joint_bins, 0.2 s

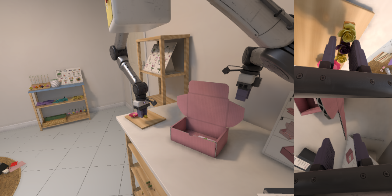R joints 39 30 -67 96 55 -86 -63, 435 -112 1052, -11 10 -99, 86 52 -4, 38. L joints -17 51 -63 106 5 -53 8, 62 279 872, 0 0 -100, -88 -47 0, 27. Torso joints 655. Base. Camera -136 -646 1293, 23 92 -31, 96 -27 -7

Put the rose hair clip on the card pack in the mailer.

128 128 128 128 128 128 128 104 133 121 128 153 129 95 127 62 128 128 128 128
